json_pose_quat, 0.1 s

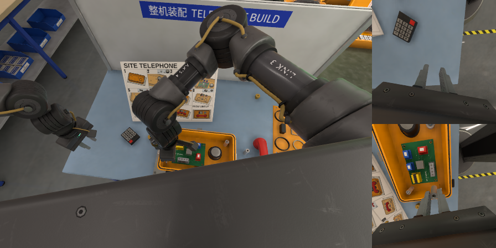R 300 16 952, 0 -1 -100, -98 19 0, 16. L 401 342 932, 0 0 -100, -83 55 0, 28. Base. Camera 112 -9 1558, 44 -8 -89, -17 -99 0
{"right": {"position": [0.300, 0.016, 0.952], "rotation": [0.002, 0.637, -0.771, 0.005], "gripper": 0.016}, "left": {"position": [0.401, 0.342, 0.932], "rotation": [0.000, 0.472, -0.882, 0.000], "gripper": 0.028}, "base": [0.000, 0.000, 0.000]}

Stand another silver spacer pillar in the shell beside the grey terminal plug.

{"right": {"position": [0.286, 0.042, 0.938], "rotation": [-0.001, 0.600, -0.800, 0.002], "gripper": 0.008}, "left": {"position": [0.402, 0.341, 0.932]}}
